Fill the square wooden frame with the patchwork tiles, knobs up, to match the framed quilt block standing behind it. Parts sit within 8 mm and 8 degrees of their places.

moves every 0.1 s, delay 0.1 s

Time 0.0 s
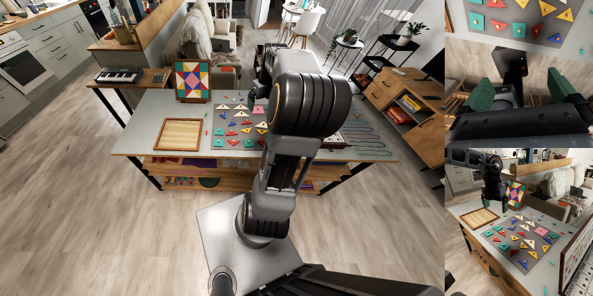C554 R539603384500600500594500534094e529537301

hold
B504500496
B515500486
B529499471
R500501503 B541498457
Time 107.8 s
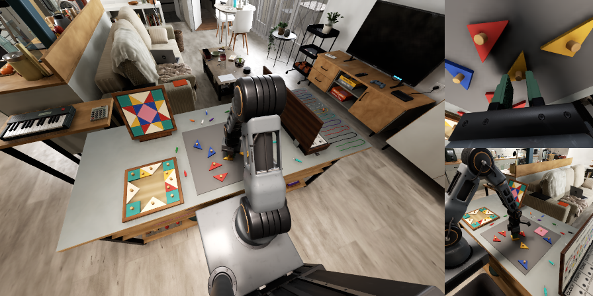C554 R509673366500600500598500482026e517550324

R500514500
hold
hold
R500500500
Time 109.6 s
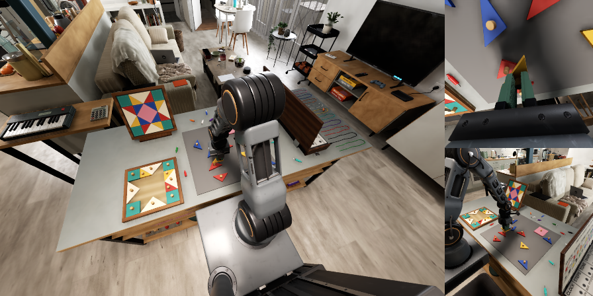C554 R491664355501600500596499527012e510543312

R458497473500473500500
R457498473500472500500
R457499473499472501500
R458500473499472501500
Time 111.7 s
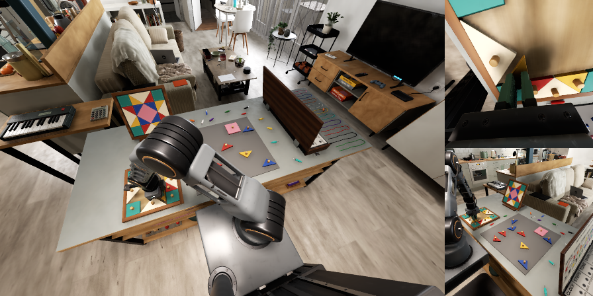C554 R424674312500600500470500596012e473557295

R499502499500501500500
R500505500
R500507500
R501506498
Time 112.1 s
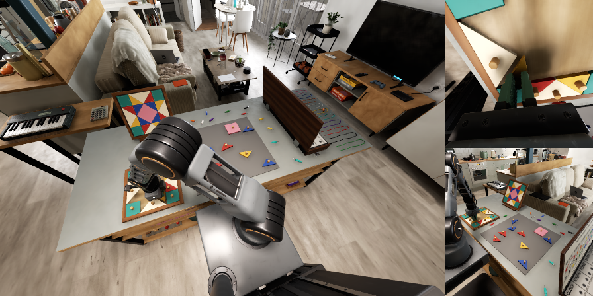C554 R423676312500600500471500596012e471558295

R502504496
R504503494
R504502493
R502501495
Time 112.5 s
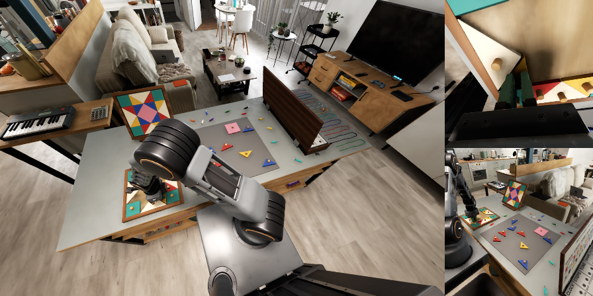C554 R425677309500600500471500596012e471558294

R501500498
R501500499
hold
R501500499500500500510
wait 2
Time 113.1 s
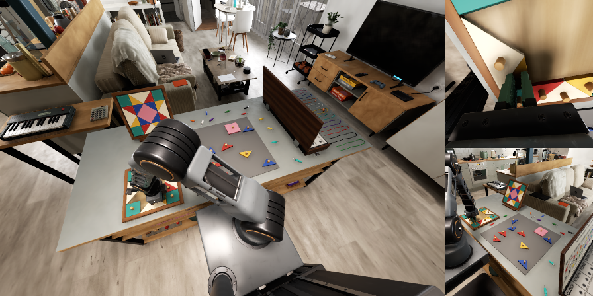C554 R425677309500600500471499596012e471558294

hold
hold
hold
R500488500
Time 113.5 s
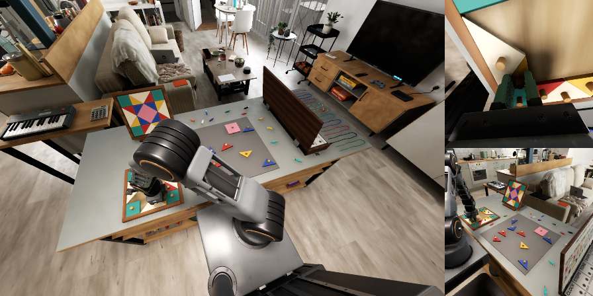C554 R425677309500600500471500596022e471558294

R502477501500501500500
R512473507500505500500
R525476515500509500504
R536483522500512500500
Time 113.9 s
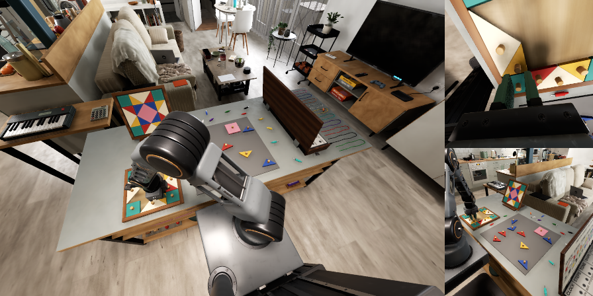C554 R429668311500600500476500597022e477553293

R544490527500514500500
R547494529500515500500
R548495529500514500500
R548496529500514499500
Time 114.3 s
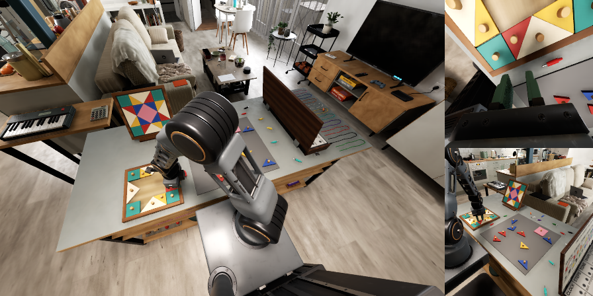C554 R448664322499600500497500600026e489545297

R548496529500515499500
R548497529500514499500
R549498529500514500500
R548499529501515500500
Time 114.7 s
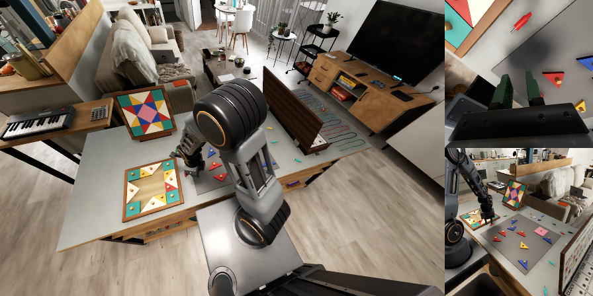C554 R469662335500600499519501598026e500541301

R548500529501514499500
R549502529500514499500
R548502530500514499500
R548503530500514499500
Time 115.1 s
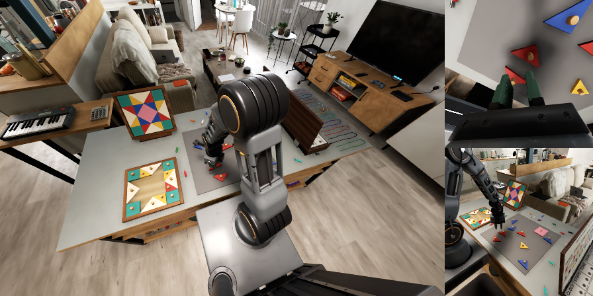C554 R492662348499600500542501591026e512541307

R548504529500515499500
R549505529501515499500
R549506529501514499500
R548506529500514499500
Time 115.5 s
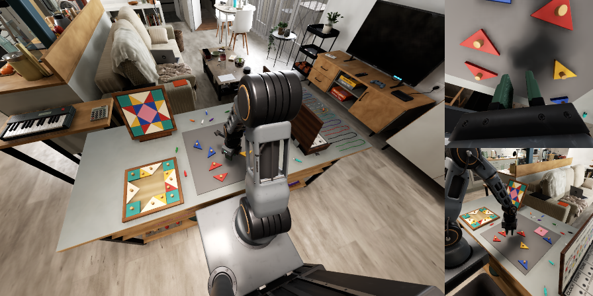C554 R510664359500600500559500581026e518542313

R548509529500514500500
R541517525501513500500
R531524519500511499500
R517518511500507499500
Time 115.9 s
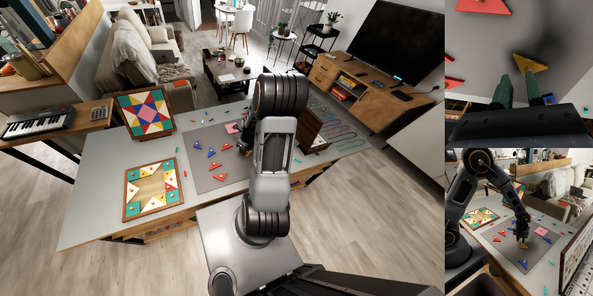C554 R529669370499600500574501567026e527548322

hold
hold
hold
R500511500
